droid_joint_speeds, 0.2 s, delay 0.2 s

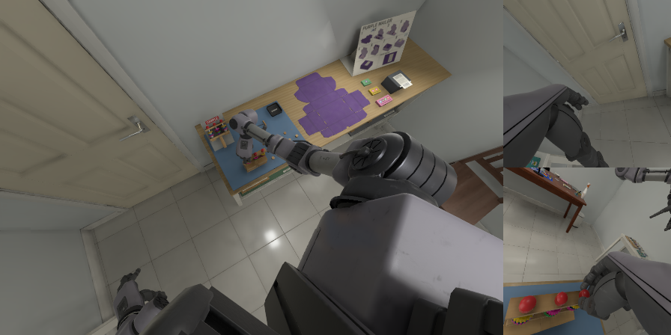R joints 14 17 65 49 -100 -119, 381 -336 983, -1 -1 -100, -38 93 -1, 10, tips 14 35 123, 22 60 125, 5 59 124, -11 40 61, -27 38 55. L joints -14 6 128 4 -77 4, 390 290 1165, 0 0 -100, -100 0 0, 96, tips 15 12 123, 26 -105 124, 5 -106 125, -16 -106 122, -40 -102 103. Torso joints 776. Base. Camera 187 -45 1861, 16 -27 -95, -86 -51 0

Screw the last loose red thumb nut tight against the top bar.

[-0.74, 0.12, 0.78, -0.05, 1.39, 1.94, 1.00, -0.002, -0.022, 0.012, 0.000, 0.009, 0.001, 0.000, 0.013, 0.008, 0.000, 0.003, -0.005, 0.000, 0.003, -0.006, 0.00, 0.00, 0.00, 0.00, 0.00, 0.00, 0.00, 0.000, 0.000, 0.000, 0.000, 0.000, 0.000, 0.000, 0.000, 0.000, 0.000, 0.000, 0.000, 0.000, 0.000, 0.000, 0.000, 0.000, 0.000, 0.00]
